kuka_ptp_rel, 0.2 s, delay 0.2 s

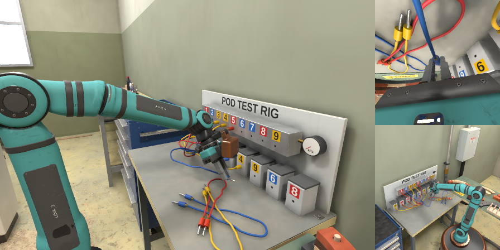R joints 11 -10 121 -36 64 89, 533 -211 72, 4 -55 -83, 100 9 -1, 14. Camera -61 -607 479, 68 68 -28, 70 -71 -2

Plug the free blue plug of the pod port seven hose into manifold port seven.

PTP_REL {A1 0.62, A2 -1.58, A3 -1.81, A4 2.26, A5 -1.84, A6 -9.47}
GRIP(0.4)
